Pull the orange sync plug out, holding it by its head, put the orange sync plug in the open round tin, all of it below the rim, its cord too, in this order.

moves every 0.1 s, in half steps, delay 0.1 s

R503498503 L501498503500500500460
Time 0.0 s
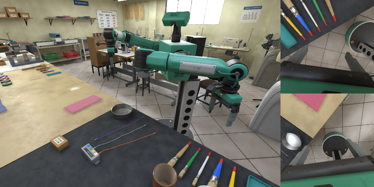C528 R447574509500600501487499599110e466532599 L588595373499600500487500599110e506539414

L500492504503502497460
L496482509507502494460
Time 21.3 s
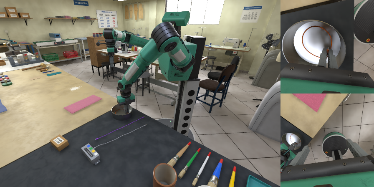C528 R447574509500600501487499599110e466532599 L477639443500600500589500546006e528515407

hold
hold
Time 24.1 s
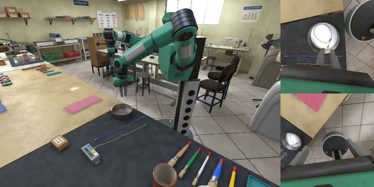C528 R447574509500600501487499599110e466532599 L474607442500600501589499546016e545503406

hold
hold
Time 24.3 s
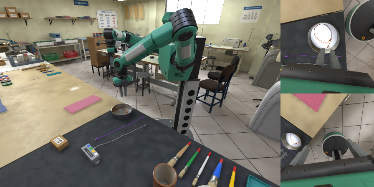C528 R447574509500600501487499599110e466532599 L474607442500600501589499546016e545503406

hold
hold
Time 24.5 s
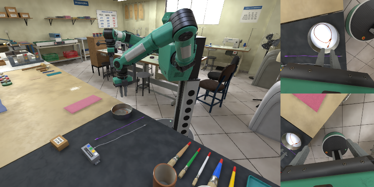C528 R447574509500600501487499599110e466532599 L474607442500600501589499546016e545503406

hold
hold
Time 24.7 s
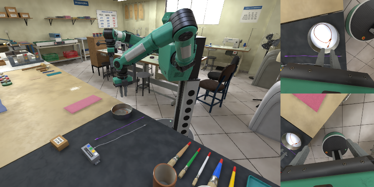C528 R447574509500600501487499599110e466532599 L474607442500600501589499546016e545503406

hold
hold
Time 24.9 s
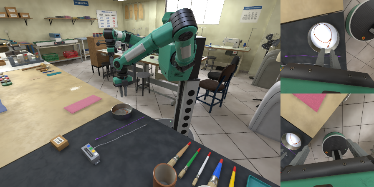C528 R447574509500600501487499599110e466532599 L474607442500600501589499546016e545503406

done
